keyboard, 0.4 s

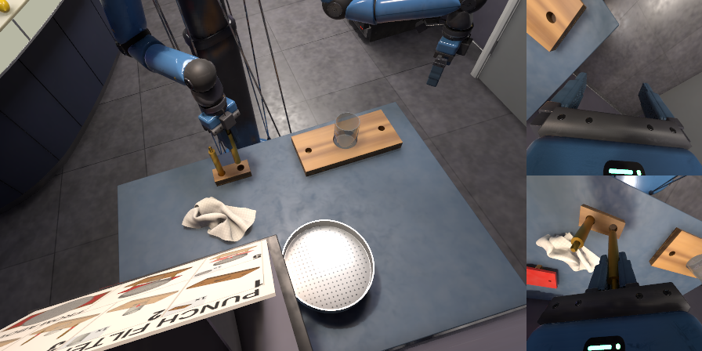R -188 711 566, 12 99 -12, 70 0 71, 19. L 434 714 768, 0 100 0, 59 0 81, 94. Base. Camera 886, -11 84 53, 99 13 0

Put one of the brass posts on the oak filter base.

R> d44 r23 s13 q2 l1 x11
